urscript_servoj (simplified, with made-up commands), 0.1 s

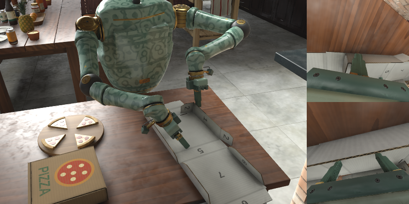R joints 73 17 -63 63 107 -85 -29, 609 -39 18, 1 52 -85, -100 2 0, 94. L joints 97 38 -102 120 87 -89 22, 477 127 53, 30 -5 -95, 95 -2 30, 0. Torso joints 243. Base. Camera 1359 -466 718, -78 33 -53, 41 91 -3
right: servoj([1.2717, 0.2983, -1.1036, 1.0985, 1.8738, -1.4904, -0.5112])
right: rq_move(36)
left: servoj([1.6943, 0.6672, -1.7870, 2.0991, 1.5223, -1.5526, 0.3853])
left: rq_move(255)
set_torso([0.243])
set_base([0.000, 0.000, 0.0000])

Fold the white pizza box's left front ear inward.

right: servoj([1.2650, 0.2900, -1.1085, 1.0789, 1.8635, -1.4864, -0.5238])
right: rq_move(35)
left: servoj([1.7400, 0.6526, -1.7744, 2.1127, 1.5843, -1.5821, 0.4083])
